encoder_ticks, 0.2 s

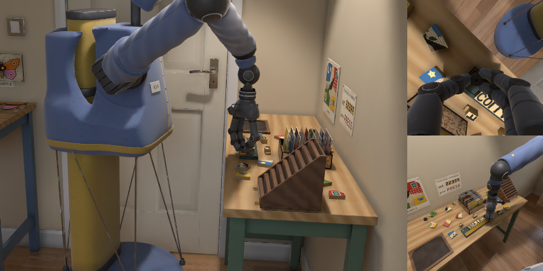R joints 126 34 -118 137 -65 16 48, 528 -134 865, 0 -1 -100, -77 63 0, 13, tips 0 -18 176, 15 17 177, -15 17 177. Torso joints 512. Base. Camera 824 -1874 1414, -24 93 -28, 97 26 3
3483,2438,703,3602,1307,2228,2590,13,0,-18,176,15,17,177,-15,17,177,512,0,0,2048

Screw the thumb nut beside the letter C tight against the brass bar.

3479,2443,708,3602,1303,2228,2864,0,0,-1,168,15,5,172,-15,5,172,513,0,0,2048
